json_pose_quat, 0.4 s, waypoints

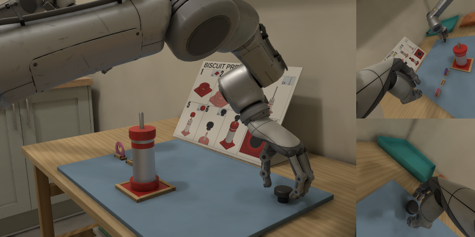R 747 -228 48, 0 0 -100, 16 -99 0, 56, tips 13 15 134, 24 88 136, 7 86 136, -11 88 132. L 562 276 275, 0 0 -100, -87 50 0, 14, tips 16 -35 134, 25 -66 135, 7 -66 135, -11 -66 131. Camera 158 -695 365, 55 80 -23, 82 -57 -2
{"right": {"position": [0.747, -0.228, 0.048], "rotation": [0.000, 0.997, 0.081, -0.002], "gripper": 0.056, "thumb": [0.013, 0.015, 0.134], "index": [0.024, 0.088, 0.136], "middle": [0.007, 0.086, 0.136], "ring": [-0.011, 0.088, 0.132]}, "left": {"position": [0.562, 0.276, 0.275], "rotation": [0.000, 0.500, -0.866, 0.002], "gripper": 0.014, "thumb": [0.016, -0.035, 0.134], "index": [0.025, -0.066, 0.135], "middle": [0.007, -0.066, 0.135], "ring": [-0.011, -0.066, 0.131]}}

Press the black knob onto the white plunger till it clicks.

{"right": {"position": [0.746, -0.228, 0.042], "rotation": [-0.001, 0.997, 0.074, 0.000], "gripper": 0.019, "thumb": [0.015, 0.031, 0.134], "index": [0.024, 0.071, 0.135], "middle": [0.007, 0.068, 0.135], "ring": [-0.011, 0.070, 0.132]}, "left": {"position": [0.561, 0.276, 0.276], "rotation": [-0.001, 0.502, -0.865, 0.001], "gripper": 0.016, "middle": [0.007, -0.065, 0.135], "ring": [-0.011, -0.067, 0.131]}}
